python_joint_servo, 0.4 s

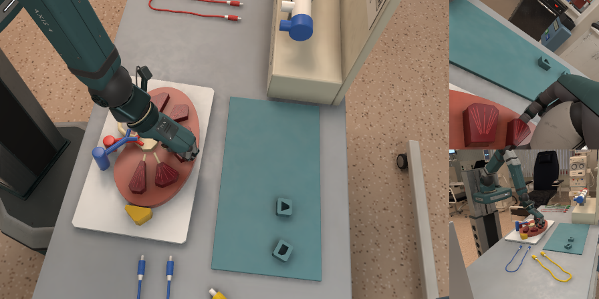R joints -4 46 120 -22 4, 564 49 902, -1 5 -100, 100 0 -1, 19, tips 15 23 124, 15 71 125, 6 43 67. Torso joints 752. Camera 779 -253 1664, -15 42 -90, 90 44 5
arm.servo_j([-0.063, 0.801, 2.091, -0.388, 0.077])
arm.gripper.move(0.019)
arm.move_thumb(0.015, 0.023, 0.124)
arm.move_index(0.015, 0.071, 0.125)
arm.move_middle(0.006, 0.043, 0.067)
torso.move(0.752)

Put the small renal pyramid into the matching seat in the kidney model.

arm.servo_j([-0.063, 0.667, 2.153, -0.315, 0.077])
arm.gripper.move(0.031)
arm.move_thumb(0.015, 0.015, 0.124)
arm.move_index(0.015, 0.078, 0.126)
arm.move_middle(0.006, 0.043, 0.073)
